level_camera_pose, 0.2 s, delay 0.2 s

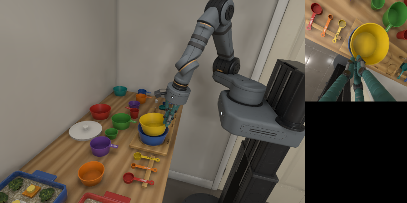R 110 463 708, -13 99 11, -84 -17 51, 8. Base. Camera 608, 4 45 89, 100 -9 0
R528616427487599511416483551008 B500500500

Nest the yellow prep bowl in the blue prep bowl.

R528625427486599510416483551000
